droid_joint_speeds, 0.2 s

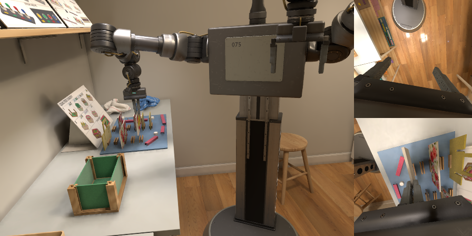R joints 108 43 96 134 68 -3 -113, 102 -580 174, 0 0 -100, 46 -89 0, 5. L joints 140 26 -99 129 -69 43 -162, 356 150 439, 0 0 -100, 0 100 0, 110. Torso joints 767. Base. Camera 1133 149 576, -84 -41 -34, -41 91 -8

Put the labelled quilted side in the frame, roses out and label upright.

[0.15, -0.46, -0.23, 0.16, 0.02, 0.27, 0.22, 1.00, 0.00, 0.00, -0.02, -0.03, -0.01, 0.01, -0.04, 0.00, -0.006, 0.000, 0.000, 0.00]
